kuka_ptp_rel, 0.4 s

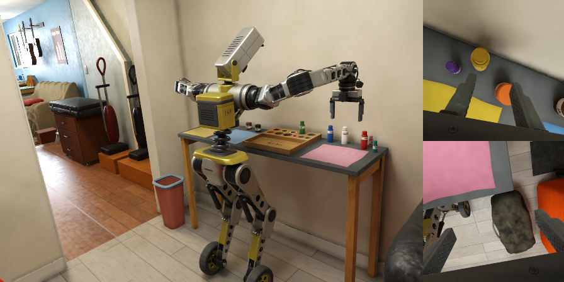R joints 59 124 -53 111 109 -93 -8, 207 -534 239, 0 0 -100, 0 -100 0, 110. L joints 110 76 -121 91 -97 53 -153, 514 474 117, 46 6 -89, 15 -99 1, 47. Torso joints 382. Base. Camera -1152 -1114 598, 65 70 -29, 71 -70 -9

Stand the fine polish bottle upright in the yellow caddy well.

R: PTP_REL {A1 0.04, A2 0.07, A3 -0.03, A4 0.05, A5 0.02, A6 0.02, A7 -0.03}
L: PTP_REL {A1 -9.57, A2 -7.26, A3 -0.08, A4 -14.37, A5 7.06, A6 -9.43, A7 -7.31}
